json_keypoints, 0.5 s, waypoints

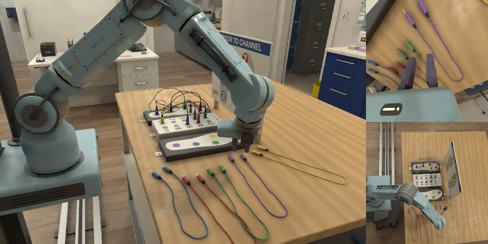R 583 -207 96, 15 28 -95, 87 -49 0, 23. Base. Camera 204 -796 480, 29 87 -41, 95 -32 0
{"arm": {"points": [564.3, -241.4, 209.9, 564.2, -197.1, 96.4, 601.5, -217.9, 96.3]}, "base": [0.0, 0.0, 0.000]}

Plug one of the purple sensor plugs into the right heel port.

{"arm": {"points": [595.8, -228.2, 137.6, 581.3, -145.4, 49.4, 623.8, -149.1, 49.2]}}
